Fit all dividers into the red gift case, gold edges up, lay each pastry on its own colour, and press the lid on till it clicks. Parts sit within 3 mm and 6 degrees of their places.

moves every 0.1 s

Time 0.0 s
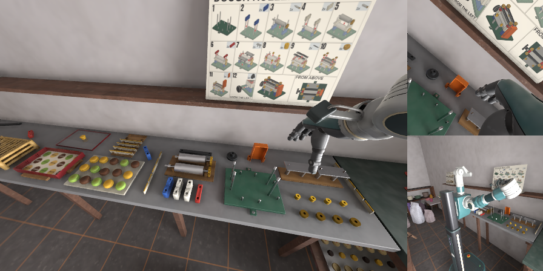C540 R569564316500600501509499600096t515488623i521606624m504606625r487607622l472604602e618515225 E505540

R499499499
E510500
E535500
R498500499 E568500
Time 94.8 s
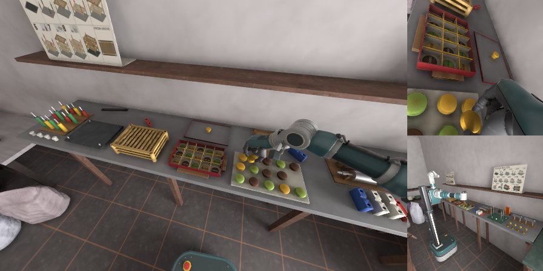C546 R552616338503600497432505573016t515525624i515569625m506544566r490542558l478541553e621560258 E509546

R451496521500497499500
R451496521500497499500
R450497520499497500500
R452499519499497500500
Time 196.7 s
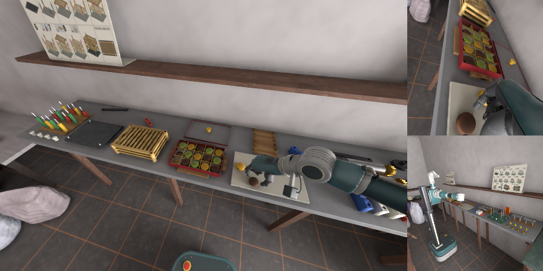C545 R553621314500600500427500568028t515518624i515576625m506544574r490540566l479539559e626558240 E509546

R498512500
R499507499
hold
hold
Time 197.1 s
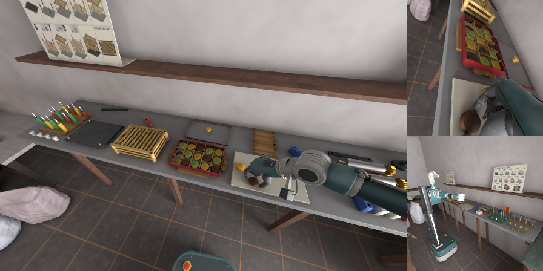C546 R553624315500600500427500568028t515518624i515576625m506544574r490540566l479539559e626559241 E509546

hold
Rt500505500i500495500
hold
hold
Rt500504500i500495500
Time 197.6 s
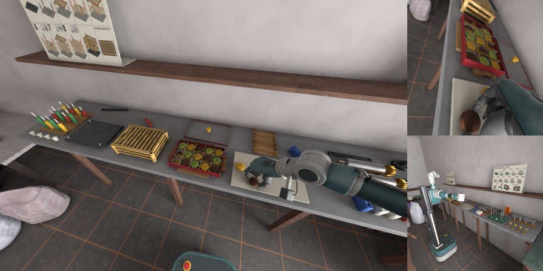C546 R553624315500600500427500568021t515522624i515572625m506544574r490540566l479539559e626559241 E509546

Rt499500500i500499500
Rt500504499i501495499m500500499r500500498l500500499
Rt500506499i501494499m500500497r500500497l500500497
Rt501507499i501494499
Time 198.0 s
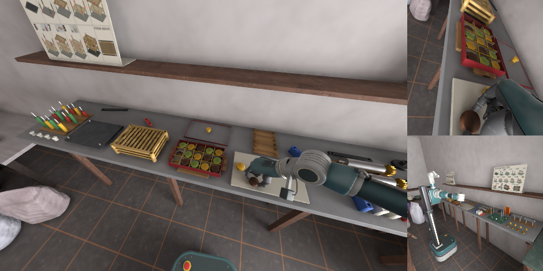C546 R553624315500600500427500568019t515523624i515570625m507544572r490540564l479539558e626559241 E509546

R498499499m500500497r500500497
R498496499i500494499m500500497r500500497l501501498
R499491499m500500497l501501498
R499486500m500500497r500500497l500501498
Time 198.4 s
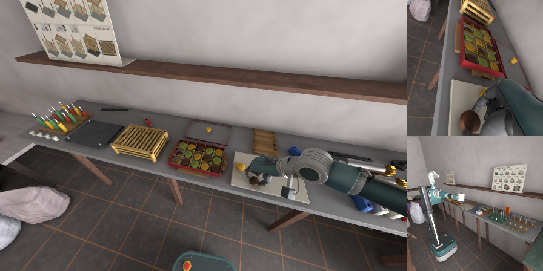C546 R553622315500600500427500568018t515524624i515569625m507544568r490540561l479540555e626558241 E509546

R490484504500501500500
R476483510t501506499m500500497r500501498l500501498
R462486517e491501539
R454493521501500501500e484502549
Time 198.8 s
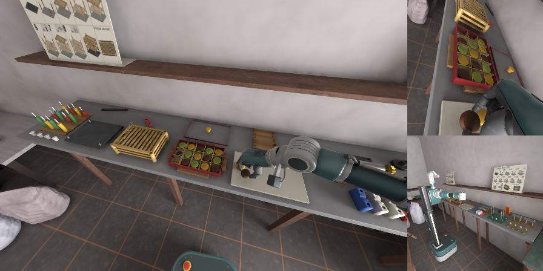C545 R542615320500600500427500569017t516524624i515569625m507544565r490541559l479541553e624558251 E509546

R450498522
R449499522501500501500
R448498522502500501500
R449499522
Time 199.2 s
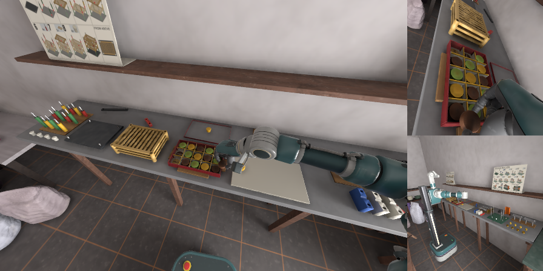C546 R520615330498600501427498569017t516525624i515569625m507544565r490541559l479541553e613561273 E509546

R449499523502500501500e466504543
R449498523
R449498523501500501500
R449499522501500501500
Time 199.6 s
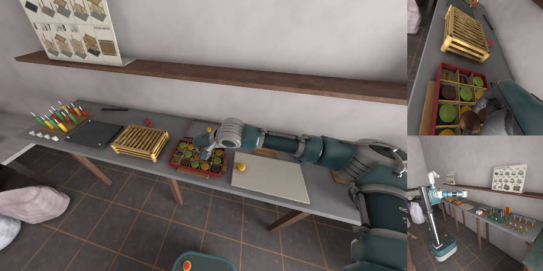C546 R498615341497600502427496568017t516525624i515569625m507544565r490541559l479541553e596563292 E509546

R449499522502500502500t499505499i501494499m500501500r499501499
R450499522
R455503520e458504521
R465507515502500501500e468503514
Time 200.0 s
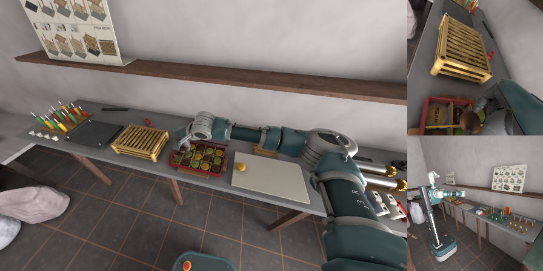C546 R478615351496600503427495568017t515525624i515568625m507545565r490542558l478541553e578566303 E509546

R478508509
hold
R499501500
hold
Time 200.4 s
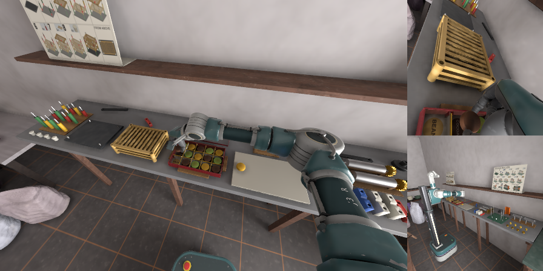C546 R475617352495600505427493568017t515525624i515568625m507545565r490542558l478541553e572567305 E509546

hold
R498503498t501506499
R498505497
R499507498
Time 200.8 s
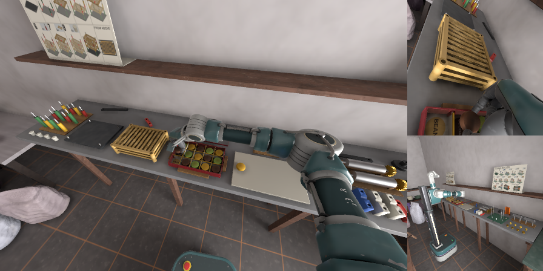C546 R474619352495600505427493568016t515525624i515568625m507545565r490542558l478541553e572568305 E509546

R499506499
R499504499
hold
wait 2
Rt500503500i500497500
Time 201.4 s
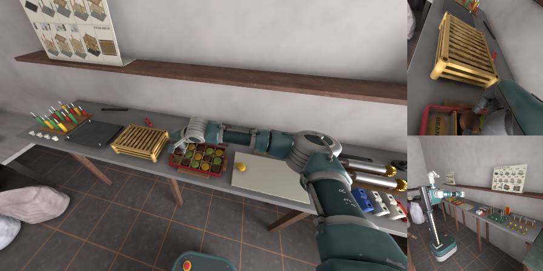C546 R474620352495600505427493568016t515525624i515568625m507545565r490542558l478541553e572569305 E509546

Rt500499500i500499500
Ri500501500
Rt500498500i500502500
Rt500498500i500503500
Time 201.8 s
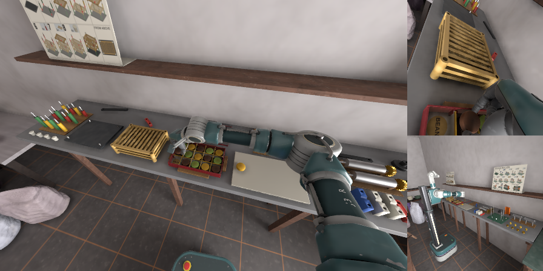C546 R474620352495600505427493568019t515523624i515570625m507545565r490542558l478541553e572569305 E509546

Rt500497500i500503500
Rt500495500i500505500m500499503r500500502l500499502
Rm500499505r500500503l500498503
Ri500503500m500500506r500500504l500499503
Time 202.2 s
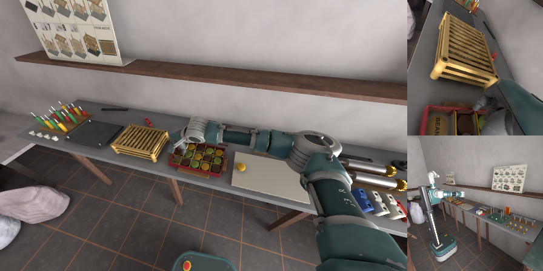C546 R475620352495600505427493568026t515519624i515575625m507543569r490542560l478540555e572569305 E509546

Rt500498500m500500506r500500504
Ri500501500r500500502l500500502
Rr500500502
R501495499r500500502
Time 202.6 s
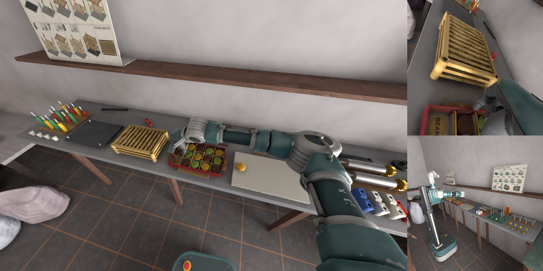C546 R475620352495600505427493568028t515517624i515576625m507544574r490542564l478540557e572569305 E509546

R506487497l501500502
R517485494499500499500r500499501
R533491490r500499501
R544497487499500499500l500499501
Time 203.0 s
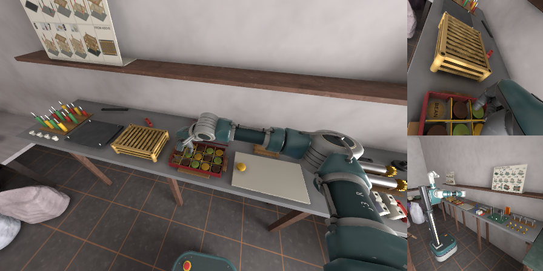C546 R485615349496600504427494568028t515517624i515576625m507544574r490541565l479540559e580566302 E509546

R547499485499500499500r500499501e540495478
R546499485499500499500e539491476
R546499486499500499500
R546500486498500498500l501500500
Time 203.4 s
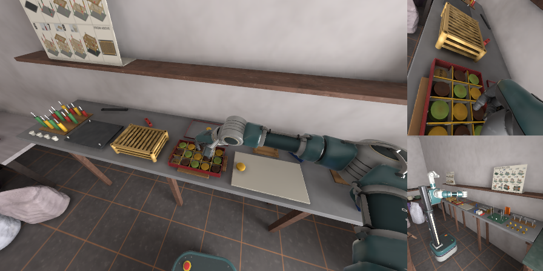C546 R506615343497600503427496569028t515517624i515576625m507544574r490540566l478539560e597563291 E509546

R546500486
R546499486
R546499485499500499500
R546499485498500498500
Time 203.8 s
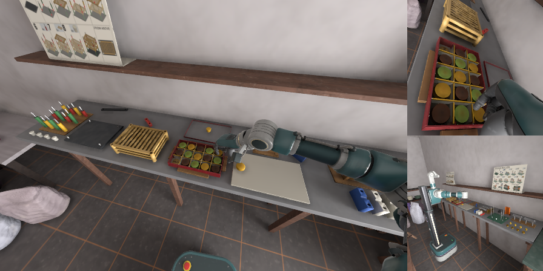C546 R526615336498600502427498569028t515517624i515576625m507544574r490540566l479539560e611561276 E509546

R546500486e524490463
R540503488499499499500e519492467
R530507490499500499500e513499474
R517508494499500499500
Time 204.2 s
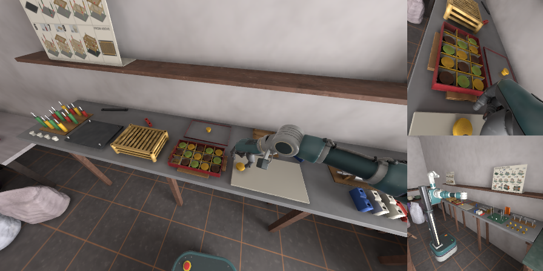C546 R542617332500600500427500569028t515517624i515576625m507544574r490540566l479539560e619559262 E509546

R506504498
R500501499
hold
hold
R499506500
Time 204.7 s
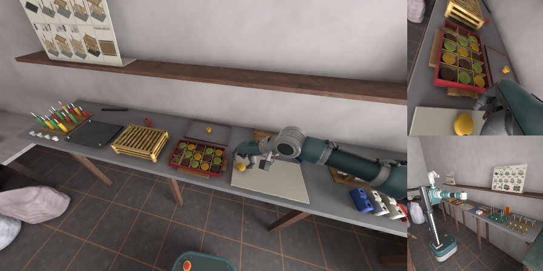C546 R543618331500600500427500568028t515517624i515576625m507544574r490540566l479539560e620560260 E509546

R499513500
R499515500
R499513500
R499508500
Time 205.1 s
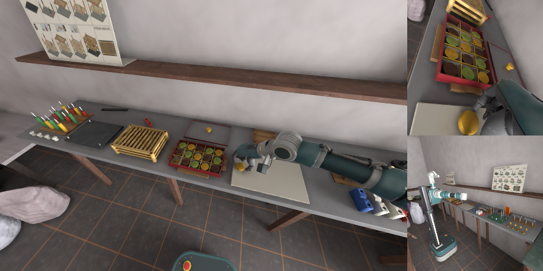C546 R543623332500600500427500568028t515517624i515576625m507544574r490540566l479539560e620562261 E509546

hold
hold
hold
Rt500505500i500495500
hold
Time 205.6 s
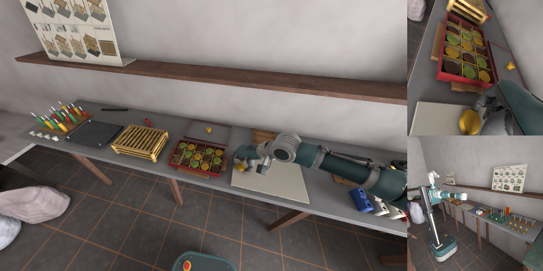C546 R543624332500600500427500568025t515519624i515574625m507544574r490540566l479539560e620562261 E509546

Rt500505500i500495500
Rt500504500i500495500
Rt500501500i500498500
Rt501505499i501494499m500500498r500501498l500501498
R499499499t501506499m500500497r500500497l501500497
R499496499t501507499i501493499m500500497
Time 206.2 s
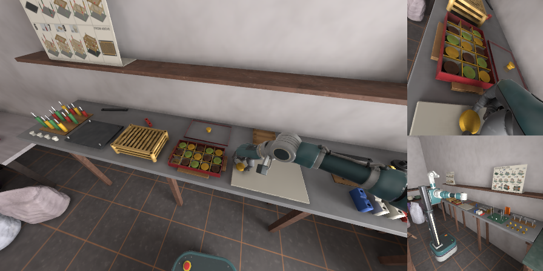C546 R543624332500600500427500568019t515523624i515570625m507544571r490540564l479539557e620562261 E509546

R499492499t500507499m500500497r500500497l501500497
R498487499m500500497r500500497
R490484500m500500497l500500498
R477482502m500500497r500501497l500501498
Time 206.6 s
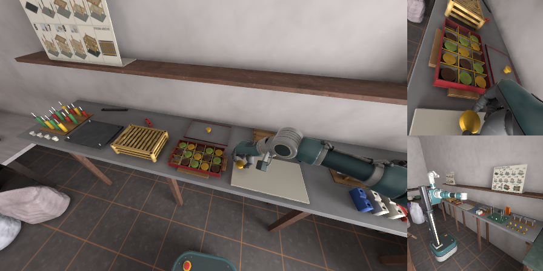C546 R541618332500600500427500568018t515524624i515569626m507544568r490540561l479539555e619561262 E509546

R462485504501499500500
R451492505e482499534
R446497505501500501500
R445498505502500502500t500507499i500493499m500501499r500501499l500501499
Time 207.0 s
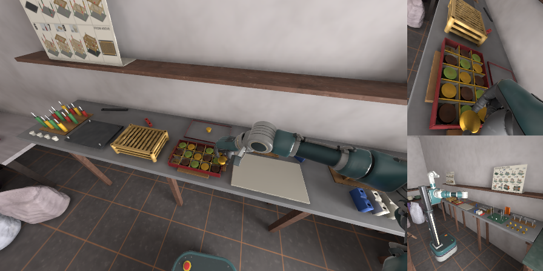C546 R520615335499600501427499568017t515524624i515569626m507544566r490541559l479540554e611561276 E509546

R446499504
R446499504501500501500
R445498505501500501500t501505499i501494499e462506534
R445498505502500501500t501503499i501496499m500499501r500500501l500499501e461505531
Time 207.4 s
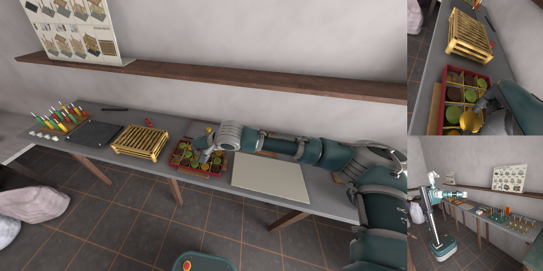C546 R497615337497600502426496568017t515525624i515569626m507545565r490542558l478541553e596564292 E509546

R446499505502500501500m500499502r500500502l500499502e459505528
R446499505502500502500t500502499i500497499m500499503r500499503l501499503e456506525
R452502504t500502500m500500503e459506520
R463507503t500506499i501495499
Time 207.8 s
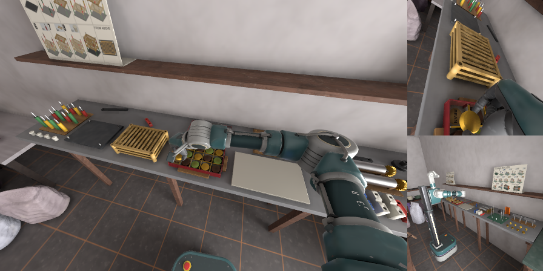C546 R475615340496600504426494567018t515524624i515568625m507544569r490541561l479540556e578566303 E509546

R477508501501500501500t500507499i501494499m499500500r500500499l500500499
R490504500m500500498r500501498
Rl500501498
Rm500501498r499501498
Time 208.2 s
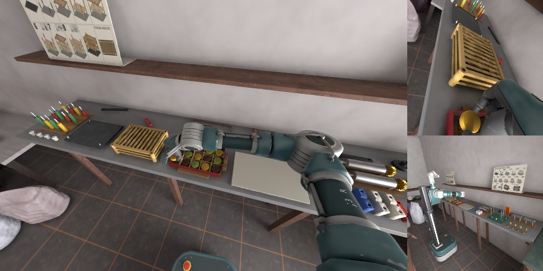C546 R471617341495600505427493567016t515525624i515568625m507544567r490542560l479541554e573569305 E509546

Rt500505499
R499502499
R499505500i500495499
R499506500t500504499
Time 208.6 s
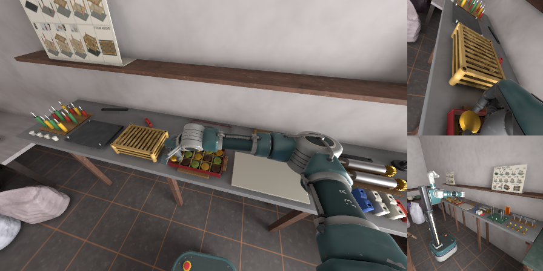C546 R471619341495600505427493567017t515525624i515568625m506544566r490542559l478541554e573569305 E509546

R499507500m500500501r500500501
R500505500l500499501
R500503499
hold
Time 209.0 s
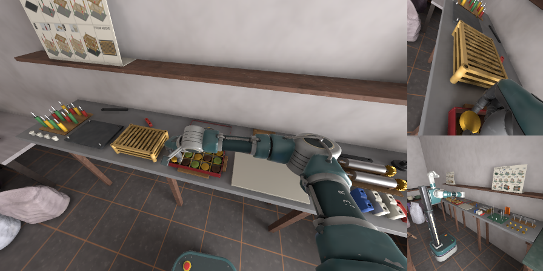C546 R472620341495600505426493567017t515524624i515568625m506544567r490542560l478540554e573571304 E509546

R499500499t501506499l501500500
Ri501494499r500500499
Rt500503500i500497500
Rt499500500i500499500r500500501l499500500
